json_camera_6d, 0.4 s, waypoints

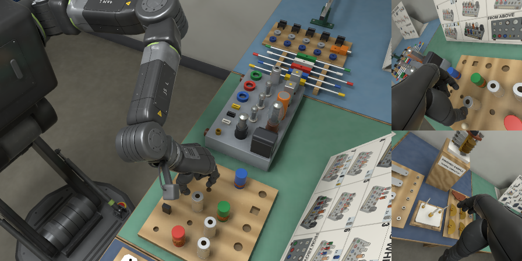R -325 283 495, 1 64 77, 72 53 -45, 96, tips 15 -12 123, 21 106 124, 4 106 125, -13 107 122, -28 104 102. L 6 127 801, 0 64 77, -93 29 -24, 23, tips 15 -20 124, 15 -74 126, 6 -44 74, -10 -40 66, -21 -39 59. Base. Camera 807, -1 -64 -77
{"right": {"position": [-0.325, 0.283, 0.495], "rotation": [0.695, -0.557, 0.454, 0.719, 0.532, -0.448], "gripper": 0.096, "thumb": [0.015, -0.012, 0.123], "index": [0.021, 0.106, 0.124], "middle": [0.004, 0.106, 0.125], "ring": [-0.013, 0.107, 0.122], "little": [-0.028, 0.104, 0.102]}, "left": {"position": [0.006, 0.127, 0.801], "rotation": [0.378, 0.710, -0.594, -0.926, 0.292, -0.241], "gripper": 0.023, "thumb": [0.015, -0.020, 0.124], "index": [0.015, -0.074, 0.126], "middle": [0.006, -0.044, 0.074], "ring": [-0.010, -0.040, 0.066], "little": [-0.021, -0.039, 0.059]}, "base": [0.000, 0.000, 0.000]}

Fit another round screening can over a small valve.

{"right": {"position": [-0.325, 0.283, 0.495], "rotation": [0.695, -0.557, 0.454, 0.718, 0.531, -0.450], "gripper": 0.096, "thumb": [0.015, -0.012, 0.123], "index": [0.021, 0.106, 0.124], "middle": [0.004, 0.106, 0.125], "ring": [-0.013, 0.107, 0.122], "little": [-0.028, 0.104, 0.102]}, "left": {"position": [0.005, 0.160, 0.847], "rotation": [0.377, 0.710, -0.595, -0.926, 0.291, -0.240], "gripper": 0.024, "thumb": [0.015, -0.020, 0.124], "index": [0.015, -0.073, 0.126], "middle": [0.006, -0.044, 0.074], "ring": [-0.010, -0.040, 0.066], "little": [-0.021, -0.039, 0.059]}, "base": [0.000, 0.000, 0.000]}
